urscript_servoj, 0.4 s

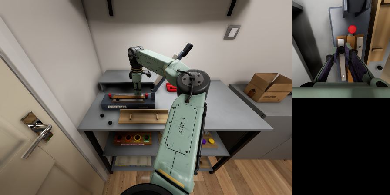R joints 31 112 -96 71 -67 91 134, 830 59 93, 0 0 -100, -100 8 0, 20. Torso joints 617. Base. Head 0 38. Camera 242 1 509, 78 1 -62, 1 -100 0
servoj([0.5443, 1.9555, -1.6823, 1.2468, -1.1737, 1.5919, 2.3321])
rq_move(213)
set_torso([0.617])
set_base([0.000, 0.000, 0.0000])
set_head([0.0081, 0.6712])

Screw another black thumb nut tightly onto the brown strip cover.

servoj([0.5382, 1.9922, -1.7363, 1.2460, -1.1221, 1.5596, 2.8509])
rq_move(226)
